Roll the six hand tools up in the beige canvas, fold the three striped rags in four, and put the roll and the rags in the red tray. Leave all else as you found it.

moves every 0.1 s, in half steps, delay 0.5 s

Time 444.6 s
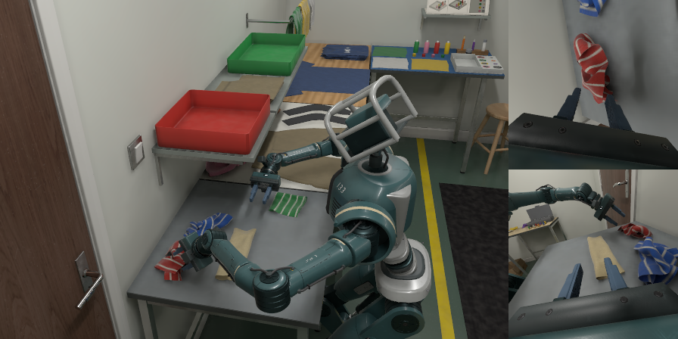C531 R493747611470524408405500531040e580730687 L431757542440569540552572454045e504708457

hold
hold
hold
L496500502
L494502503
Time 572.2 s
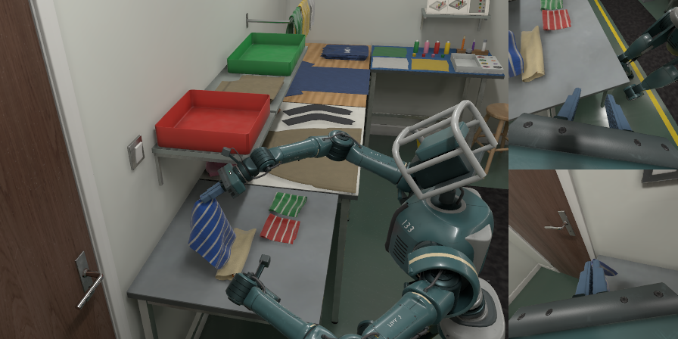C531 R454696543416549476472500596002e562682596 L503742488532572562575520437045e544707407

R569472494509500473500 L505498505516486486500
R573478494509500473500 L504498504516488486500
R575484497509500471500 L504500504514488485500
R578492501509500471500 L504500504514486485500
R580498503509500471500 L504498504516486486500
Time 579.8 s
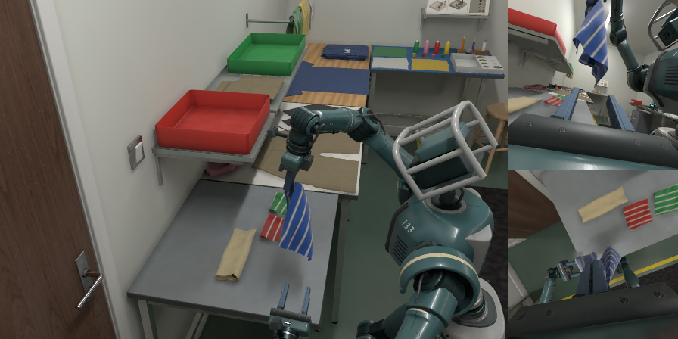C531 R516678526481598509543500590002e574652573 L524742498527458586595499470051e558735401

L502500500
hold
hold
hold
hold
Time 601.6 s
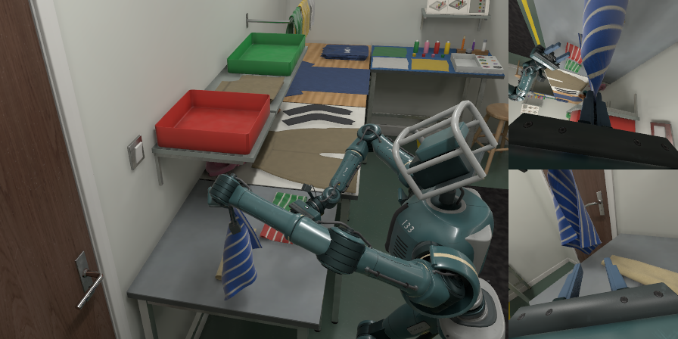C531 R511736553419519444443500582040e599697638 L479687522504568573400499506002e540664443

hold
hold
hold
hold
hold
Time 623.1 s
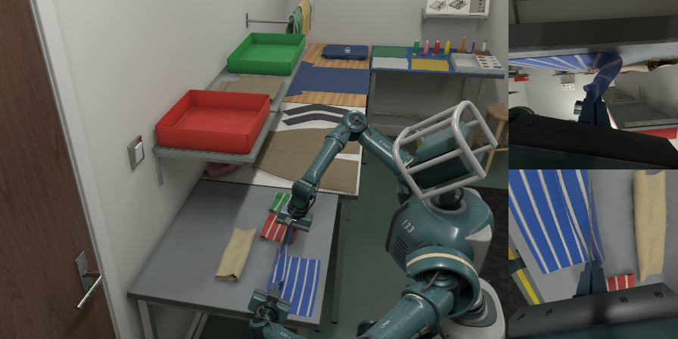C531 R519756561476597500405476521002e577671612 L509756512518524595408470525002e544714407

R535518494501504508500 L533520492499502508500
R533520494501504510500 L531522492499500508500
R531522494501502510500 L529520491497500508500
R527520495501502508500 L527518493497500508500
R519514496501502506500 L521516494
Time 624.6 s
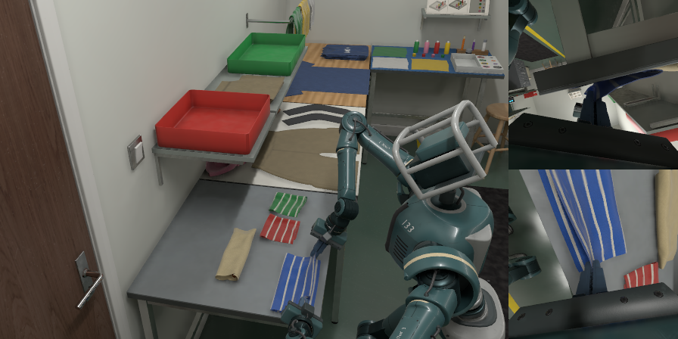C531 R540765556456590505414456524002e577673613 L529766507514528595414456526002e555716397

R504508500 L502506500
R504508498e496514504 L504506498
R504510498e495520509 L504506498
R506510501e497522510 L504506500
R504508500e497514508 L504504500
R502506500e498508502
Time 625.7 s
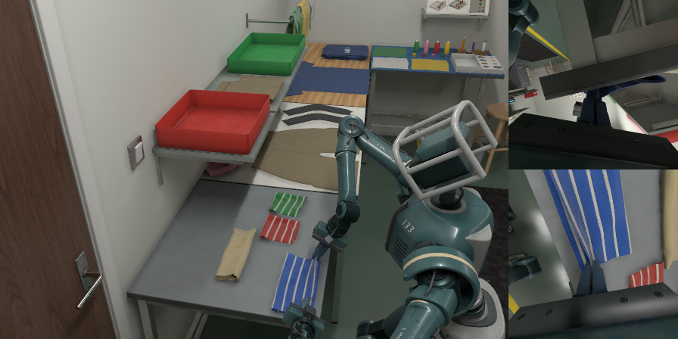C531 R541768556456590505414456524002e575678615 L530768507514528595414456526002e555717397

R498500502500500500510 L498500500500500500510
R496498502500500500511 L496498502500500500513
R496496502 L494496501
R496496500 L494494499500500500506
R500496500 L497494494
R506496499500500500504 L499492490500500500503
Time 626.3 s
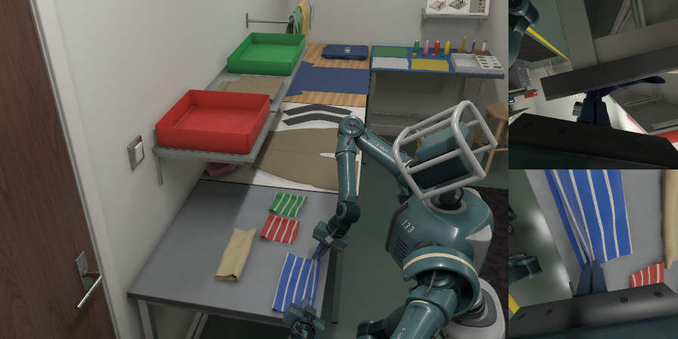C531 R541768556456590505414456524002e575678615 L530768507514528595414456526002e555717397

R510494497 L504490486e507486493
R512494497 L506490485500500500503
R515494496 L508490483
R515494496 L508490485
R510492497 L506488485
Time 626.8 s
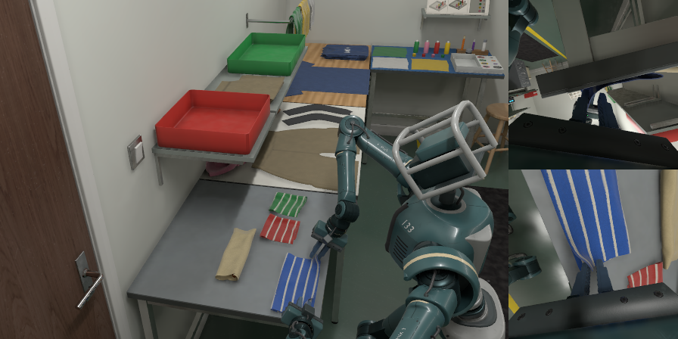C531 R541767556456590505413456524013e576677615 L529767506514528595414456526018e555716397

R506488499 L504486486
R506486501 L502484486
R506484501500500500503 L502484486
R504484498 L502484486
R504484498 L503484488
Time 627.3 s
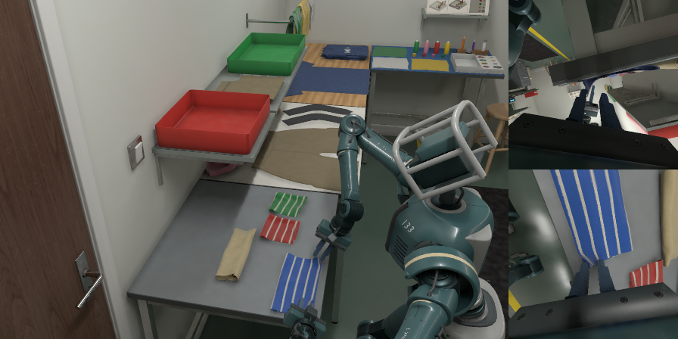C531 R544766555456590505414456524017e576676615 L531764502514528595414456526024e558714394

R502486498 L503484488
R502486500 L501488490
R502490500 L501490492
R502494500 L501492494
R500496498
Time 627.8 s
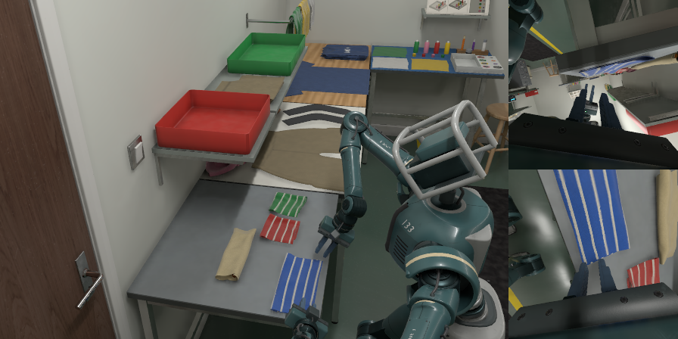C531 R546762555456590505414456524020e578674616 L531760498514528595414456526024e562711391

hold
R500500500
L500500500
L500500500500500500503
R498500498 L498498496499502506500
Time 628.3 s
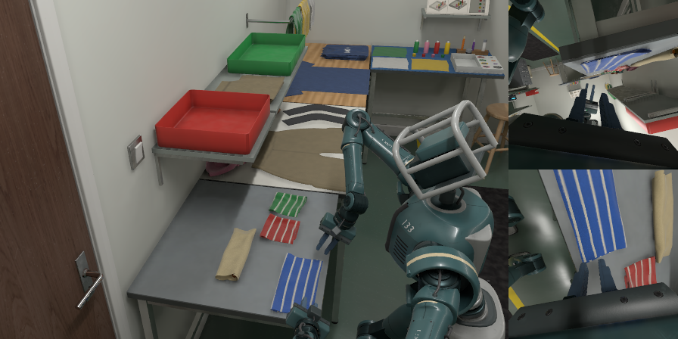C531 R546759555456590505414456524020e580672617 L532757496514528595414456526024e565710389

R496500496500500498503 L495498491501506512504
R495498491500500496500 L491496487502508520500
R493498489500500496500 L492494485503510525500
R493498487500500496500 L490494483503514529500
R493498487500500496504 L488494481502514532503
R491498487500498496500e492492483 L488492481504514533500
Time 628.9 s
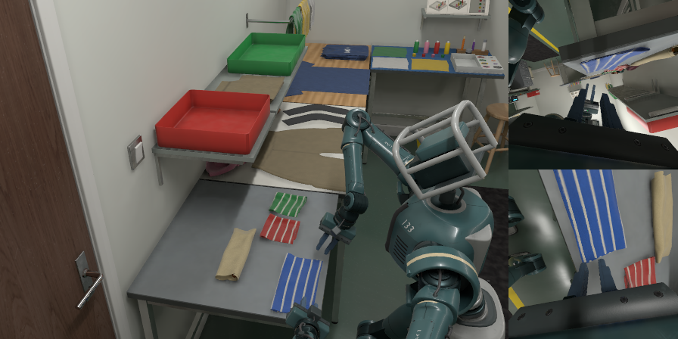C531 R546758554456590505413456524020e580672616 L532756495515529595416453527028e566710389

R492498485500498496500 L488492479504514533500
R492498485500500496500 L486492478502514534500
R491498487500500496504 L488494481502514532504
R491498489500500496500 L488492481504514533500
R491498487500500496503 L488494479504516533500
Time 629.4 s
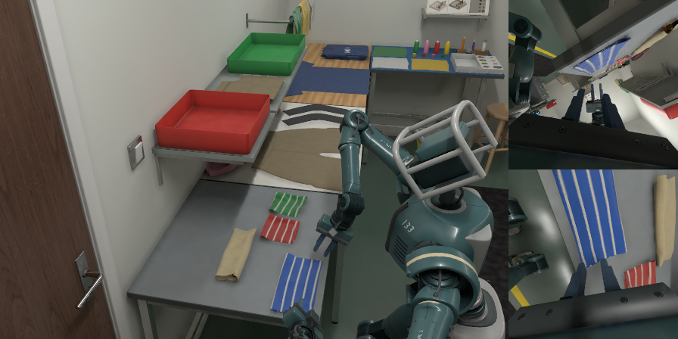C531 R544758551459591505412459524027e578671613 L529755490518530594435433534031e567710388

R491498487500500496500 L488494479502516532500
R492498485500498496500 L486492480502514532504
R491498487500498496500 L486492480502514534500
R493498487500500496504 L488494481504514535500
R493498487500500496500 L490498485504514533500
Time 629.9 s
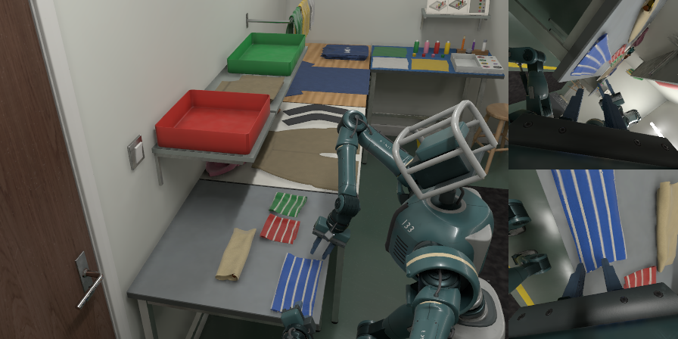C531 R542757548463593505410463523034e575670609 L526753485520533592464415538035e568709387

R491498487 L491500487504514531503
R491498487498500496500 L493502491506514531500
R493498487500500496504 L493504491506516531500
R491498487500498496500 L493504491506516533500
R492498485500498496500 L493504491506514533500
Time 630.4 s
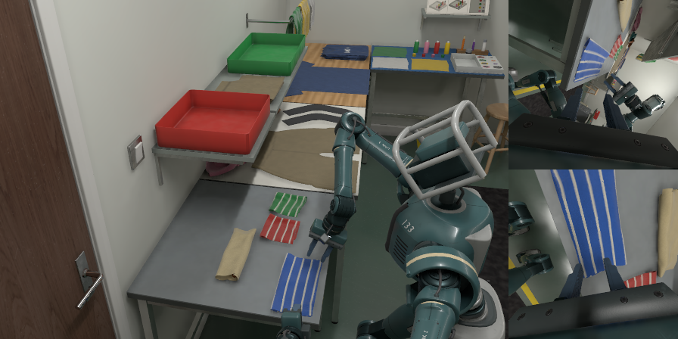C531 R540757544467594506409466522038e573670606 L522751479521537590499408538039e569709387

R492498485500500496500 L495504491506514533500
R491500487500500496504 L493504491506516533504
R491500489500500496500 L493504493506516533500
R491498487500500496503 L493504493506514531500e494494501
R492498485500500496500 L493504491506514531500
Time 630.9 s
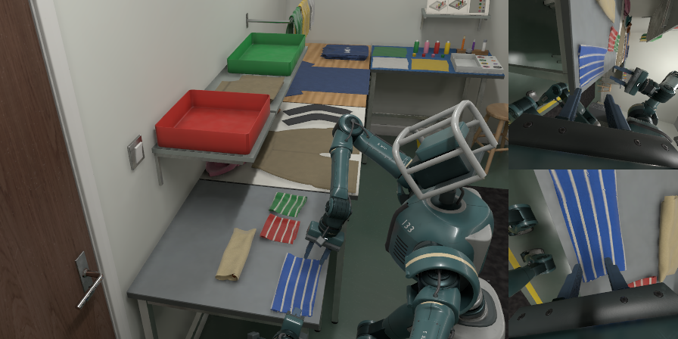C531 R538756540470595505407470522042e570671603 L520752476522539589533411531042e568709387

R492500485500498496500 L493504491506514533500
R492500485498498496500 L495504493506516533500
R491500487498500496503 L493504491506516533504
R493502489500500496500e494500485 L493504491506514533500
R493502489500500496500e496496485 L493504491506514531500
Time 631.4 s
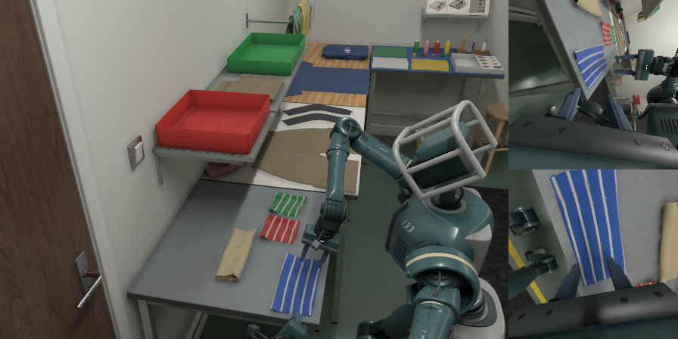C531 R535756536474596506406473521049e568672599 L518753474523540589562424519046e567709388

R497500492e497500494 L496502496504508519500
R498500498
L500500500
hold
L500500498500502502500
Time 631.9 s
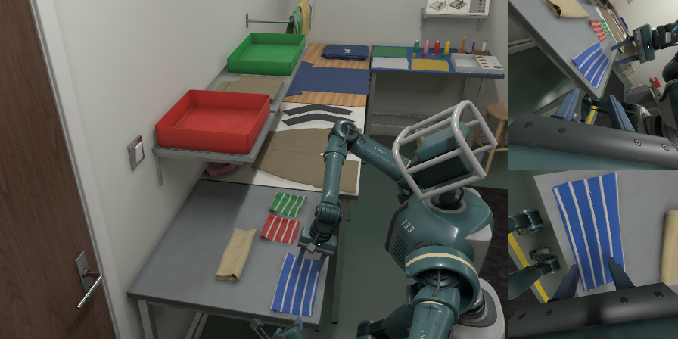C531 R533756533478597506405477521052e566673596 L516754472522542588585447504050e567710388

R497502494498500498500 L498502496502508514500
R493502487498500496503 L495504493505512527503
R492502485499500494500 L491504493506514531500
R492504485 L491502491506514533500
R491504487498500496500 L493504493506516533500
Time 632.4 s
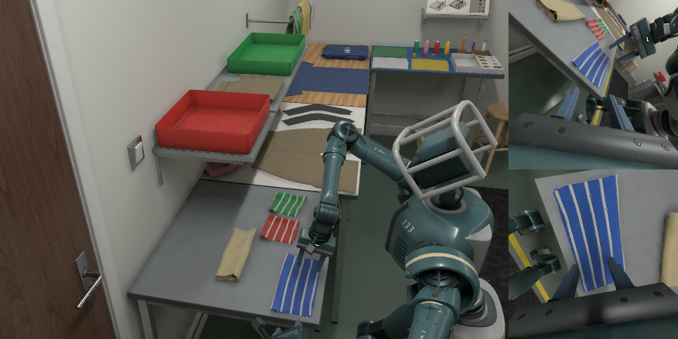C531 R533756532479598506405478521052e565673595 L516754471522542588587451501050e567710388

R493504487498500496504 L493504491506516533500
R492504485498500496500 L495504493506514533500
R492504485499500494500 L495506493506514533503
R492504485 L496506496506516531500
R491504487498500496500 L498506498506518531500
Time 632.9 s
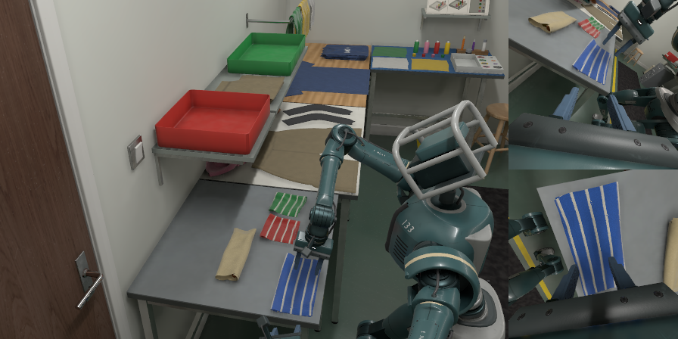C531 R531757529483598505404482521055e563675592 L514755470521543588596476488053e567710388

R493504487498500496500 L498506500506518531500
R493504487498500496504 L498506500506516531500
R491504487498500496500 L498508500506516531500
R491502487498500496500 L498508500506516531500
R492504485498500496500 L498508500506516531500
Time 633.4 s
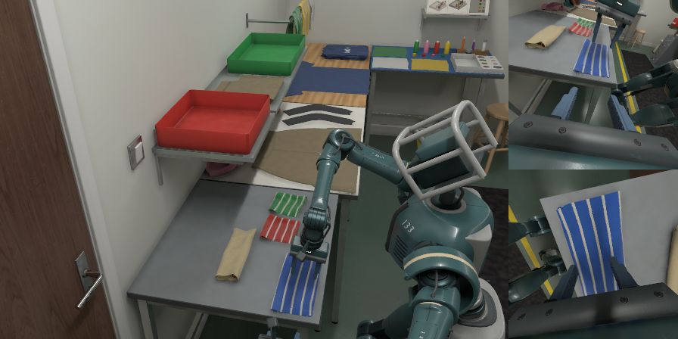C531 R529758525487599503403487521059e561678589 L513756468521544587596507473056e566711388

R494504485499500494503 L498506500506516531500
R494504485 L498506500506518533500
R491504487498500496500 L498506500506518533503
R491506487498500496500 L498508500506516531500
R493508487499500494504 L498508500506516531500e496496502
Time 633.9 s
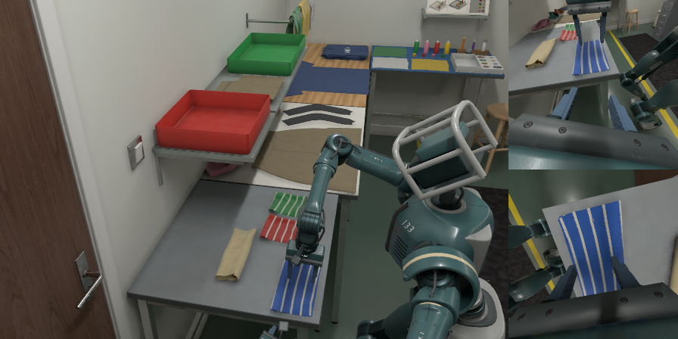C531 R527759521492600502403491522063e559680586 L512758468521545587584537460056e566712389

R495508487499500494500 L498506500506516531500
R493508489498500496500 L496506500506516531500
R493510489 L498508498506518531500
R495510489500500498500 L498508498506518531500
R495510489 L498506500508516531500
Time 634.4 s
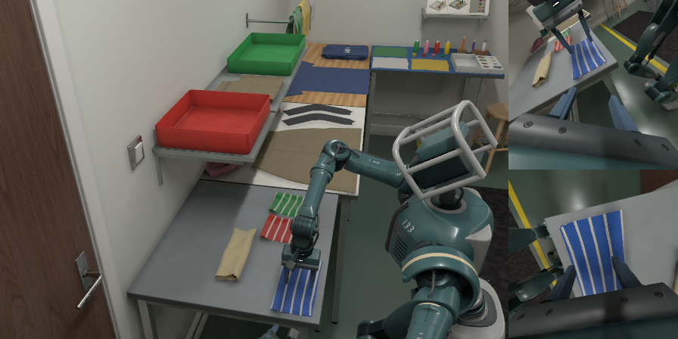C531 R525760517497600501402497521069e557683582 L512760468521546586561562452059e565713389

R495510491 L498506502506516531500
R495510493 L500506502505514525500e504518500
R496510496 L500504502504510519500e508534501
R498510496 L500504502504510517500e510546503
R498508498 L500504500504508517500e516554504
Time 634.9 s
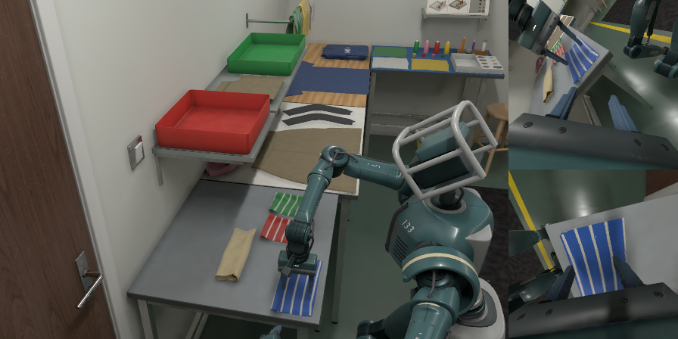C531 R523763514500600500402500522070e556687579 L511762467521546586531580449059e564714390

R498508498 L498504498504508517500e517564508
R498510496 L498502498504510519500e516572516
R498510496 L498502500504510519503e516574522
R498506498 L498502500504506515500e511564523
R500504500 L498502498503504510500e508544519
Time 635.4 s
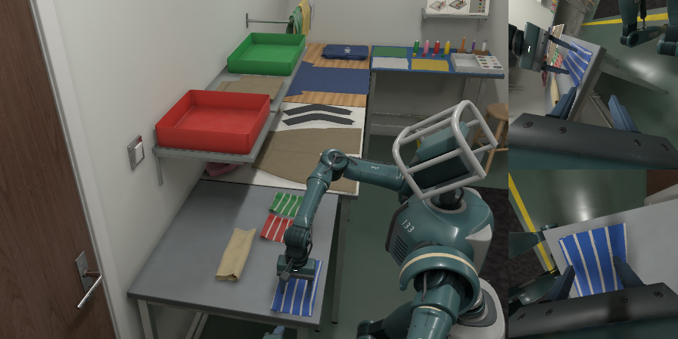C531 R522766513500600500402500522070e555689576 L511763468521547586507587451059e566720390

hold
hold
hold
hold
hold
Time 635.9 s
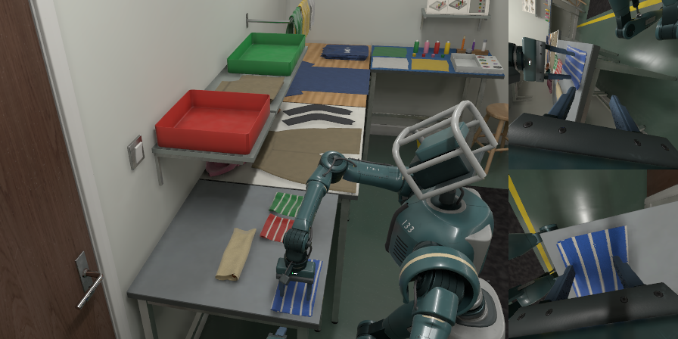C531 R522768512500600500402500522070e554690575 L511764467521547586490588454062e570739395

hold
R500502500
R500506500
R500508500
R500510498
R500510498
R500510500
R500510500
R500510500
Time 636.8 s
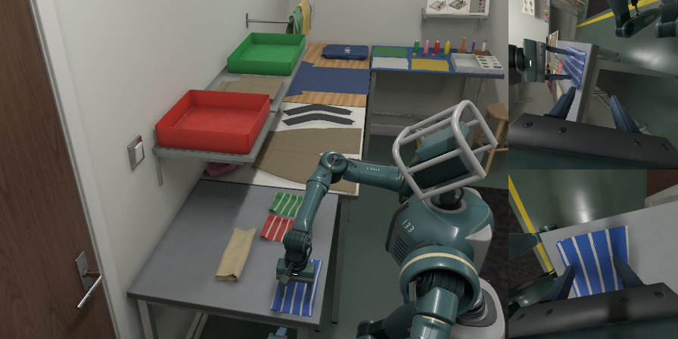C531 R522769512500600500402500522070e554691575 L510764467520547586489588454062e570741396

R500510500
R500508500
R500506500
R500500500
hold
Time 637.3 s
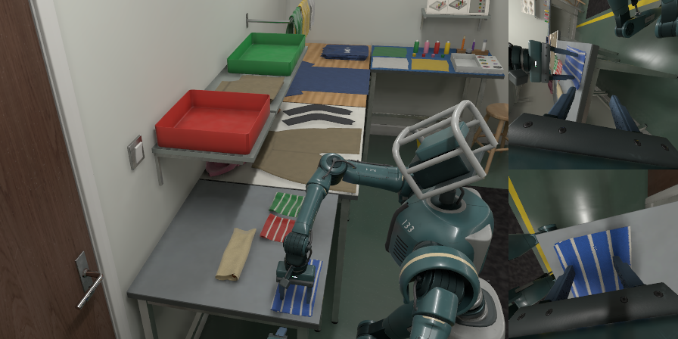C531 R522771512500600500402500522070e554692575 L511764467520547586489588454062e570741396

hold
hold
hold
hold
hold
R500502500
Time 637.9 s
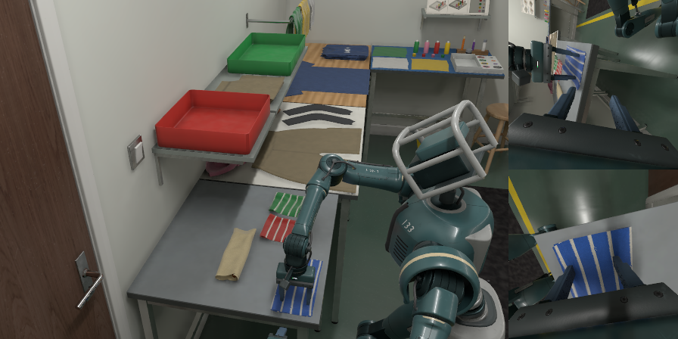C531 R522772512500600500402500522070e554693575 L511764467520547586489588454062e570741396

R498502498
R499502494
R497504490
R497502488
R497502488
R497504490
R497502490498500502500
R497502488
R497502488
R497502488
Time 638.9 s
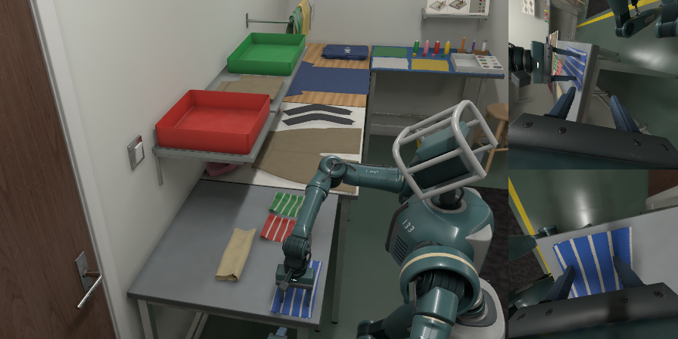C531 R521772510500600501402500522070e554693573 L511764467520547586489588454062e570741396

R495502487
R495502487
R497502488
R497502488
R497502488
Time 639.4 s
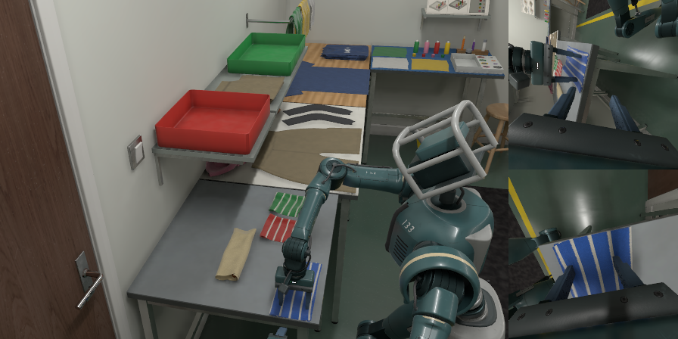C531 R521772507500600500402500521070e553694571 L511764467520547586489588454062e570741396

R497502488
R497502488
R495502487
R495502487
R497502488
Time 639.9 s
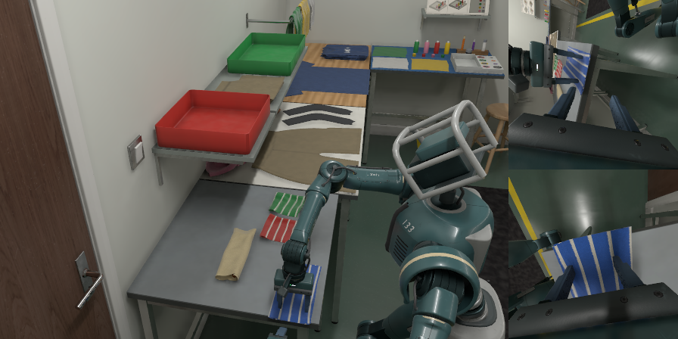C531 R520772504500600500402500521070e553695568 L511764467520547586489588454062e570741396

R499502492
R498504496
hold
R500502498
hold
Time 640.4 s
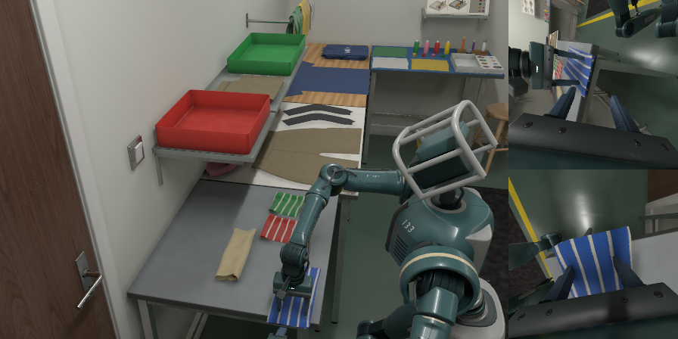C531 R519772501500600500402500521070e553696565 L511764467520547586489588454062e570741396

hold
R500488500 L500502502
R502472504 L501502506
R502458516502506500500 L503502508
R503452529502514500500 L503504508
R505458545500524500500 L501504508
R507470557500532500500 L503504510
R509476563500536500500 L503504512
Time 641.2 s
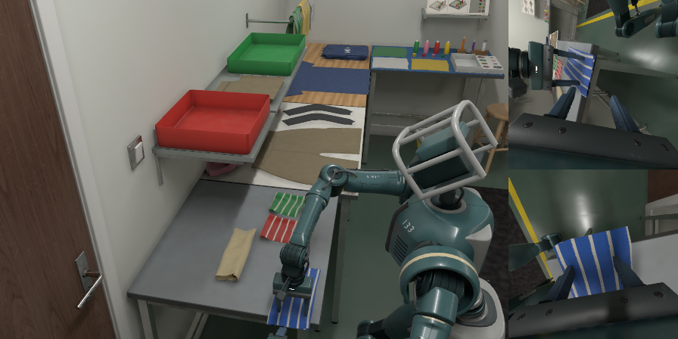C531 R519771501500600500402500521070e553695564 L511765467520547586489588454062e570741396

R509478563500536500500 L503504512
R509478563500536500500 L503504512
R509478563500536498500 L503504510
R509478563500536498500 L503506510
R509478561502536500500 L503506512
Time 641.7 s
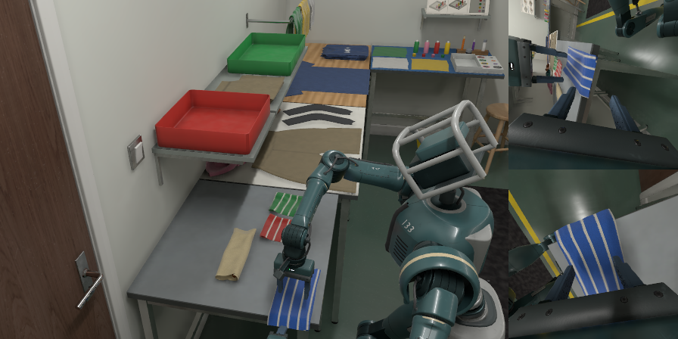C531 R520761510500600500407500538070e555687574 L511765470520547586489588454062e570742396

R507484557502536500500 L503506512
R504490551500538498500e522480535 L503504510
R505494547500538498500 L503504510
R503494543500536498500 L503504512
R503494543500536498500 L503504512
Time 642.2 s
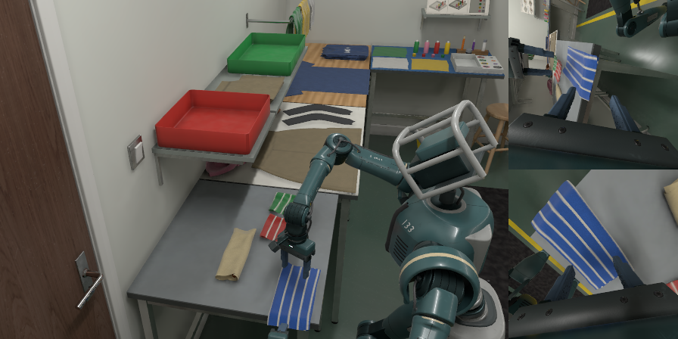C531 R523754528500600500426500567070e560681590 L512767473520547586489588454062e570743397

R503496545500536498500 L503504510
R505496545500536498500 L503506510
R505496543500536498500 L503506510
R503494543500536498500 L503504510
R503494545500536498500 L503504510
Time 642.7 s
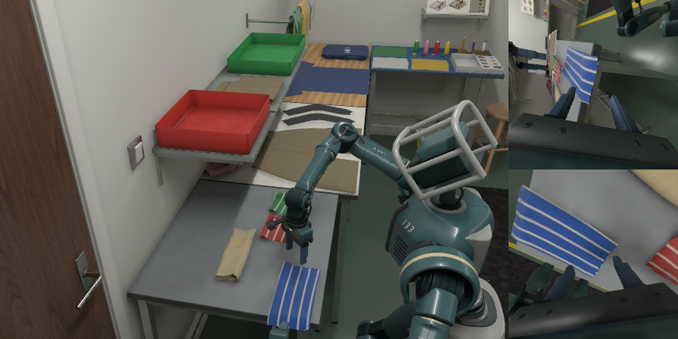C531 R524751542500600500454500589070e566676600 L513768476520547586489588454062e570744398

R505494545500536498500 L503506512
R505496543500536498500 L503506512
R503496543502536498500 L503504510
R503494545502536498500 L503504510
R503494545500536498500 L503506510
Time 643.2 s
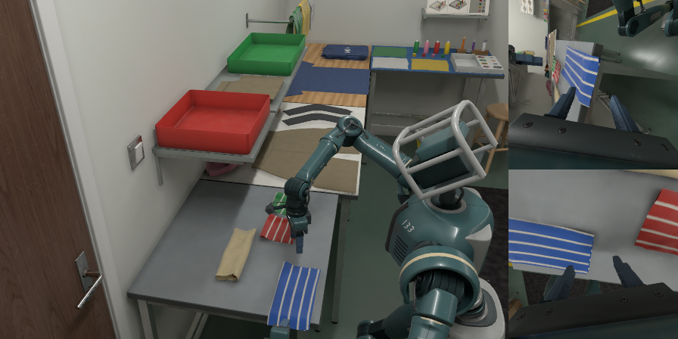C531 R525750554502600499487501599070e572674608 L513769479520547586489588454062e570746399

R505496543500536498500 L503506512
R503496543500536498500e522492517 L503504512
R503494543500536498500 L503504510
R503496545500536498500 L503504510
R503498545498536498504 L503506510
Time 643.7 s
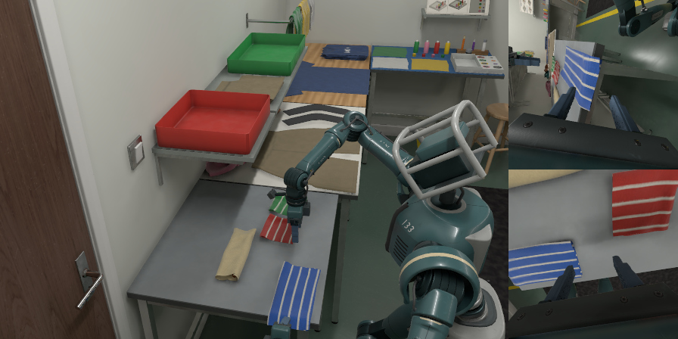C531 R527749566503600499522500598070e578673615 L514771482521547586489588454062e570747400

R503500545496536498500 L503504512
R501498544496536500506e525522531 L503504512
R501500544496536498500e525524531 L503504512
R501500544494536497503 L503504510
R501500542494536497500 L503502510
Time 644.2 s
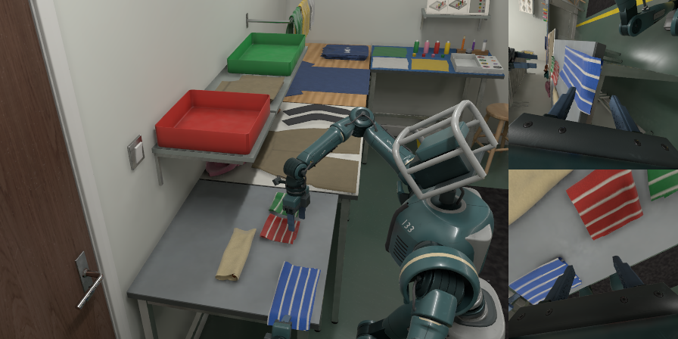C531 R528747578504600497554500584070e584672621 L515772485520547586489588454062e569748401

R501500542496536498500 L503504512
R501500544496536498500e524516521 L503504512
R501500544496534498505e524520521 L503502510
R501500544494534499500e524524521 L503502512
R501500542494536499500e524524521 L503502512
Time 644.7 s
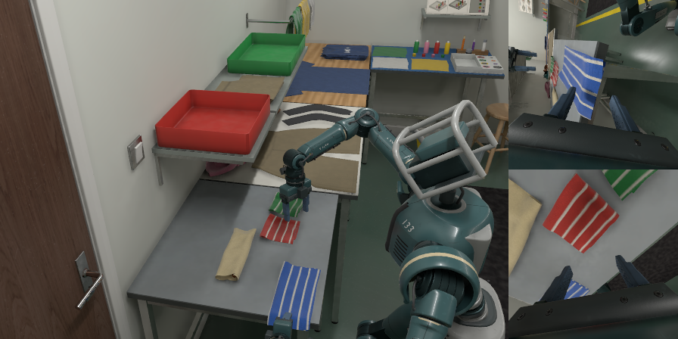C531 R528747590504599491580502560079e591676628 L516773489520547586489588454062e569750403

R501500544496536498500 L503500512
R501498544496534498504 L503500510
R501500540496532498500 L503502510
R500500536496530498500 L503500510
R499500526496522498500 L501500508
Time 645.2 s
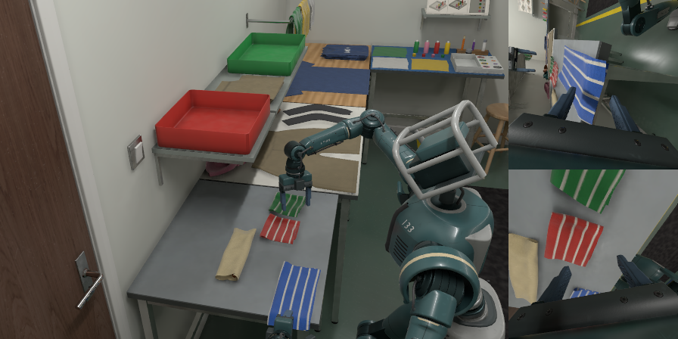C531 R529747603502599485595503530084e598681634 L516774492520547586489588454062e568751404

R500500520498516500500
R501500510 L500500502
R500500504500502500500
R500500500
hold
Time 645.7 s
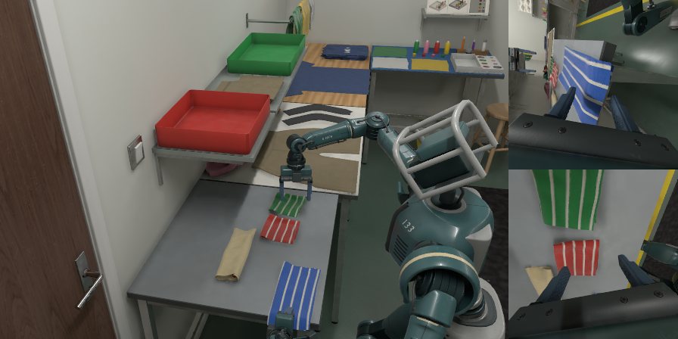C531 R529747614499598481600501498088e603684637 L517774495520547586489588454062e568752405

L500500500500500500493
L500498502
L502494504500500498476
L502492502
L500490498
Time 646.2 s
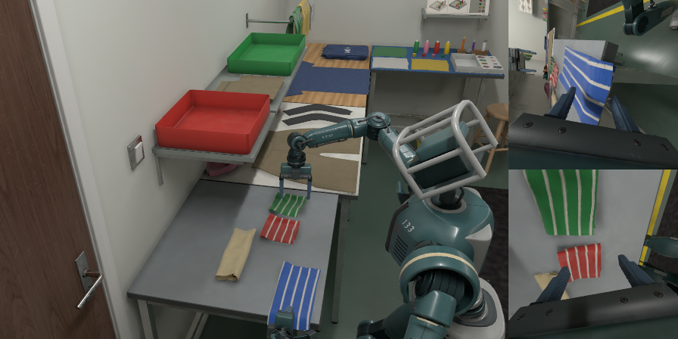C531 R529747617498598480600500490088e604685638 L517774496520547586489588454062e568752405

L498490496500500500489
L498490496
L498492496
hold
hold
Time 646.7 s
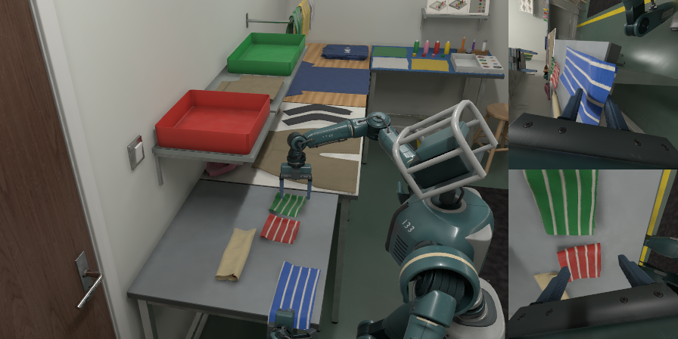C531 R529747617498598480600500491088e604685638 L518773496521547586490588455038e567752406

L499502494500498502472
L499504490
hold
L498502498
hold
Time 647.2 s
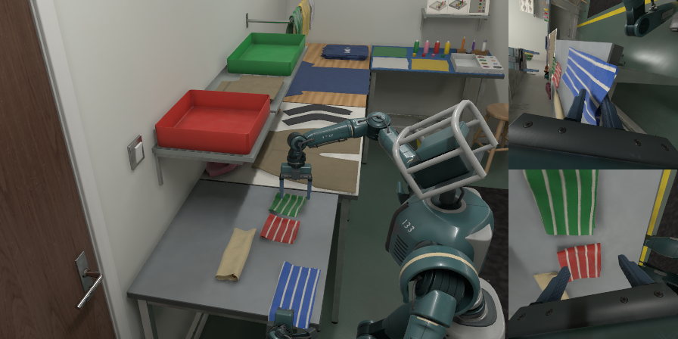C531 R529747617498598480600500491088e604685638 L517771495521547586490588455027e567751405

L498504500498500500500
hold
hold
L500504498
hold
hold
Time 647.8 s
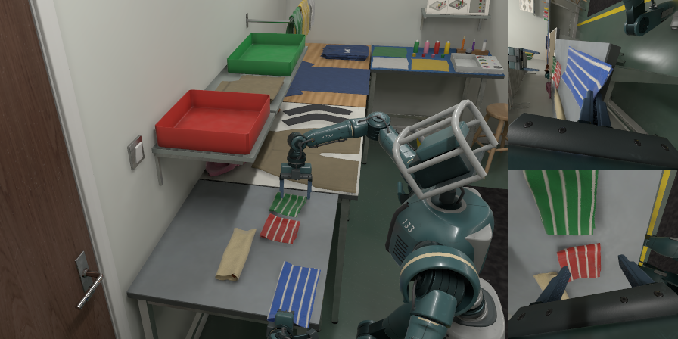C531 R529747617498598480600500491088e604685638 L517771494520546586489589455002e568750404

L500498502494500501500
L500490504490500503500
L501482508485500504500
L503476510481502504500
L502472514477502503500
L502470516475500505500
L504472521475500507500
